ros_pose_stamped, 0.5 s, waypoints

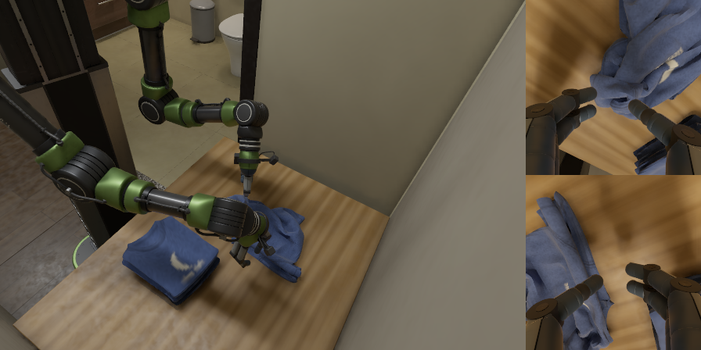R 590 139 89, 5 2 -100, -4 -100 -2, 26, tips 0 -21 143, 12 22 145, -12 23 145. L 415 274 117, 0 0 -100, 74 -68 0, 37, tips 0 27 145, 12 -27 146, -12 -27 146. Base. Camera 895 -209 903, -45 51 -73, 68 72 9
right_pose: {position: {x: 0.5903, y: 0.1388, z: 0.0894}, orientation: {x: -0.999, y: 0.023, z: -0.027, w: 0.009}}
right_gripper: {position: 0.0259}
right_thumb: {thumb_x: 0.0000, thumb_y: -0.0205, thumb_z: 0.1430}
right_index: {index_x: 0.0115, index_y: 0.0224, index_z: 0.1448}
right_middle: {middle_x: -0.0115, middle_y: 0.0226, middle_z: 0.1447}
left_pose: {position: {x: 0.4153, y: 0.2736, z: 0.1167}, orientation: {x: -0.916, y: -0.401, z: 0.002, w: 0.001}}
left_gripper: {position: 0.0368}
left_thumb: {thumb_x: 0.0000, thumb_y: 0.0266, thumb_z: 0.1446}
left_index: {index_x: 0.0115, index_y: -0.0274, index_z: 0.1458}
left_middle: {middle_x: -0.0115, middle_y: -0.0272, middle_z: 0.1457}
base: {forward: 0.0000, left: 0.0000, turn_left: 0.000}

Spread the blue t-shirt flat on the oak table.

right_pose: {position: {x: 0.5804, y: 0.1586, z: 0.0625}, orientation: {x: -0.999, y: -0.045, z: 0.001, w: 0.002}}
right_gripper: {position: 0.0369}
right_thumb: {thumb_x: 0.0000, thumb_y: -0.0276, thumb_z: 0.1457}
right_index: {index_x: 0.0115, index_y: 0.0264, index_z: 0.1467}
right_middle: {middle_x: -0.0115, middle_y: 0.0266, middle_z: 0.1465}
left_pose: {position: {x: 0.3946, y: 0.2247, z: 0.0970}, orientation: {x: -0.802, y: -0.597, z: 0.000, w: 0.001}}
left_gripper: {position: 0.0462}
left_thumb: {thumb_x: 0.0000, thumb_y: 0.0324, thumb_z: 0.1458}
left_index: {index_x: 0.0115, index_y: -0.0308, index_z: 0.1466}
left_middle: {middle_x: -0.0115, middle_y: -0.0311, middle_z: 0.1464}
